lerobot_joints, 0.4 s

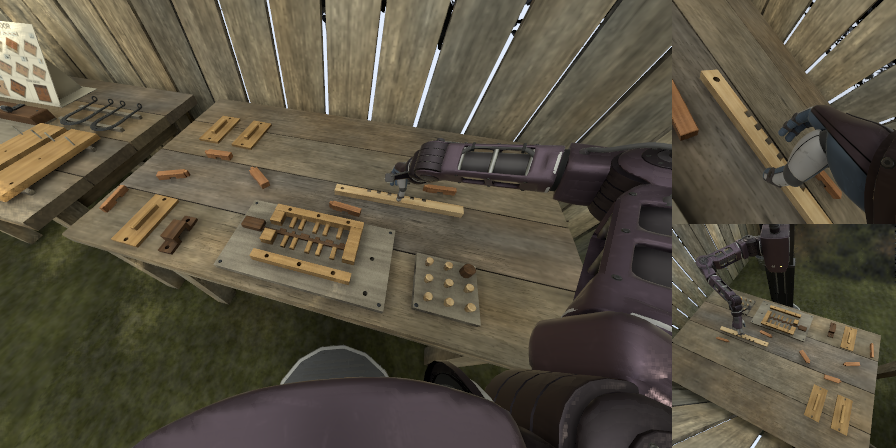R joints 96 52 -115 104 52 -51 71, 553 -210 77, -1 1 -100, 100 -3 -1, 47, tips 13 10 104, 20 69 105, 5 69 105, -8 34 55, -18 32 50. Torso joints 646. Base. Camera 123 -8 537, 58 -4 -82, -7 -100 0
{"j1.pos": 96.0, "j2.pos": 52.4, "j3.pos": -114.7, "j4.pos": 103.7, "j5.pos": 51.8, "j6.pos": -51.4, "j7.pos": 71.2, "grip.pos": 58, "thumb_x.pos": 12.7, "thumb_y.pos": 9.7, "thumb_z.pos": 104.3, "index_x.pos": 19.5, "index_y.pos": 69.3, "index_z.pos": 105.4, "middle_x.pos": 5.5, "middle_y.pos": 69.4, "middle_z.pos": 105.1, "ring_x.pos": -8.4, "ring_y.pos": 33.5, "ring_z.pos": 55.5, "little_x.pos": -18.0, "little_y.pos": 32.4, "little_z.pos": 49.5, "t1.pos": 646.2, "forward.pos": 0.0, "left.pos": 0.0, "turn_left.pos": 0.0}

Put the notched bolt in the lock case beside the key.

{"j1.pos": 92.8, "j2.pos": 47.7, "j3.pos": -112.5, "j4.pos": 98.0, "j5.pos": 49.6, "j6.pos": -60.3, "j7.pos": 84.6, "grip.pos": 58, "thumb_x.pos": 12.8, "thumb_y.pos": 9.4, "thumb_z.pos": 104.4, "index_x.pos": 19.5, "index_y.pos": 69.5, "index_z.pos": 105.4, "middle_x.pos": 5.4, "middle_y.pos": 69.5, "middle_z.pos": 105.2, "ring_x.pos": -8.4, "ring_y.pos": 33.7, "ring_z.pos": 55.0, "little_x.pos": -17.6, "little_y.pos": 32.4, "little_z.pos": 48.7, "t1.pos": 646.4, "forward.pos": 0.0, "left.pos": 0.2, "turn_left.pos": 0.0}
